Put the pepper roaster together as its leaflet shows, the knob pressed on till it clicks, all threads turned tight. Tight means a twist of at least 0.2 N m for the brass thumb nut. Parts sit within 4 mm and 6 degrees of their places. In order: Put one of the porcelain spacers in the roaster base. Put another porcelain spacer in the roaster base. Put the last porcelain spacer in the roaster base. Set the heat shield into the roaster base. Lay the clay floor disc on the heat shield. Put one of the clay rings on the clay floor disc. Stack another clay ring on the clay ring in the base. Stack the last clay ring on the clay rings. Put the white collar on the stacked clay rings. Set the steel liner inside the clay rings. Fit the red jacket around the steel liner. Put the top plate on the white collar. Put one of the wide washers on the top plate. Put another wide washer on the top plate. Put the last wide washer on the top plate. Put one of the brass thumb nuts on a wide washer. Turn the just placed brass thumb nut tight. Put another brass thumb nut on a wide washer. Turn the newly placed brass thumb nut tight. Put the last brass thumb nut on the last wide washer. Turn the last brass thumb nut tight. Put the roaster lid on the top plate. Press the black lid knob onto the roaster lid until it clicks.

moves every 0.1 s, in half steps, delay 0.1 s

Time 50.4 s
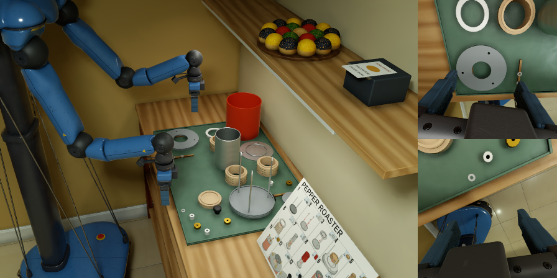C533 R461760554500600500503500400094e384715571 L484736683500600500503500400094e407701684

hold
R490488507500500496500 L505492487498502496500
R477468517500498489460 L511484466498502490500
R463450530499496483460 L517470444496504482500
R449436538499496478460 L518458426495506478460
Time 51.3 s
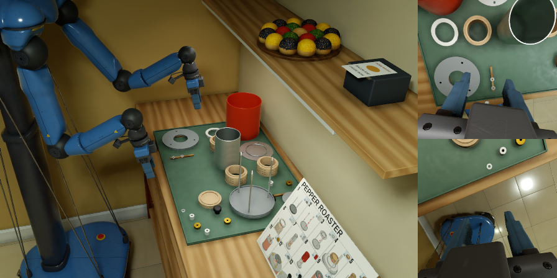C533 R445739566524597500508497400051e363720576 L489722661522597494497495400054e406702677

R454438538502496479500 L508438424495508483500
R464452527502498484500 L507442427495506483500
R479470516500498491500 L505450438496504486500
R492488506 L505460452498504490500
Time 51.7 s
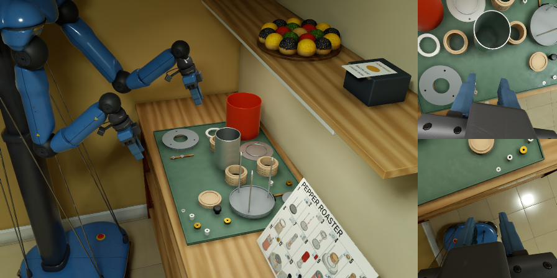C533 R436727574538592500510496401037e350720577 L490709644534594489491492401038e407700669

R499500503 L503478472498502495500
L502492490
hold
hold
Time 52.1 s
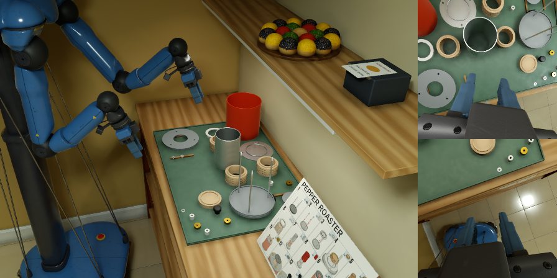C533 R436726574538592501511496401037e349720577 L491705639537592488489491401038e408698666

L498500501
hold
hold
L499500498
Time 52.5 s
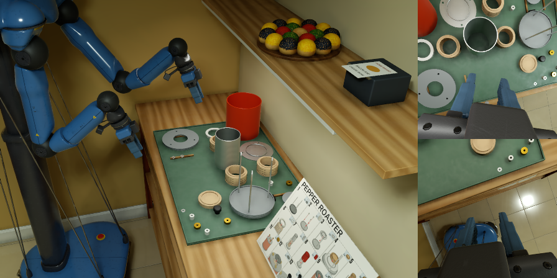C533 R436726574538592501511496401037e350720577 L491705639537592488489491401038e408698666

hold
hold
hold
B502496500
B506487500
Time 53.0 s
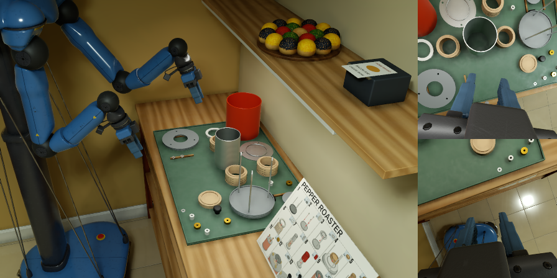C533 R436726574538592501511496401037e350720577 L491705639537592488489491401038e408698666

B511474500
B515462500
B519453500
B522447499
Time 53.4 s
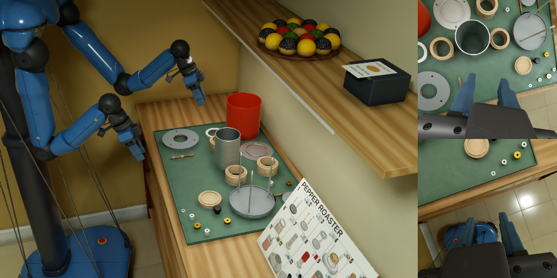C533 R440726566539592500511496401037e354720567 L495705631537592487489491401038e413698656

B524445499
B523446500
B521450500
B518457500
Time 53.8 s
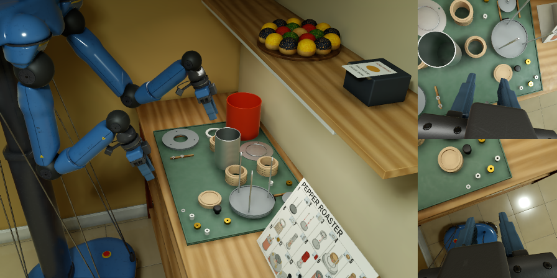C533 R452727539538592501511497401037e365720543 L507705604537592488489492401038e424698632

L494496507499500498500 B514467500
B509478500
R496496506 B504490500
L496498511
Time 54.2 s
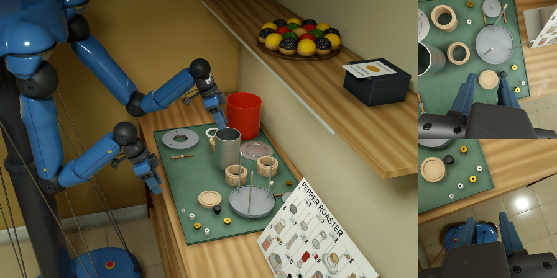C533 R459727523538592501511497401037e372720528 L514705588537592488489492401038e430698617

hold
hold
hold
hold
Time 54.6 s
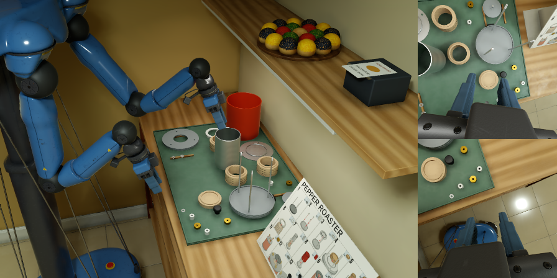C533 R458726525538592501511496401037e372720528 L513705590537592488489491401038e431698617

hold
hold
hold
hold
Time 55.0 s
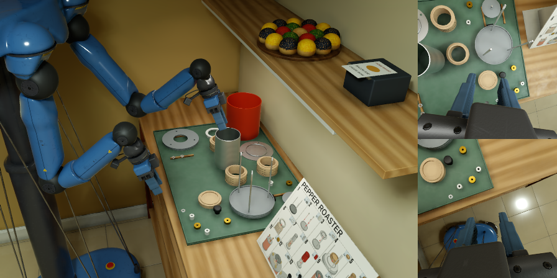C533 R459727523538592501511497401037e372720528 L514705588537592488489492401038e431698616

hold
R500504500 L500504500
R501512497e500512500 L501512497e500512500
R501522497e502524499 L501522497e500524500
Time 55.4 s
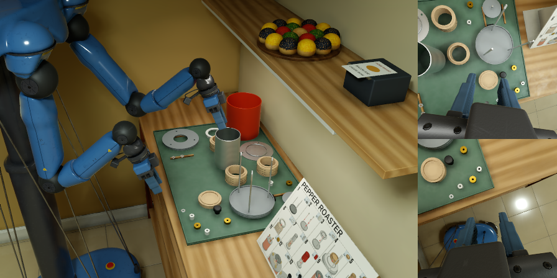C533 R459727524538592501511496401037e372720528 L513705589537592488489491401038e431698616

R500530500e502534499 L499530498e502534499
R500538500e500538500 L500538500e500538500
R498546501e496540500 L499546503e498542501
R499550503e492540501 L499550503e496546502
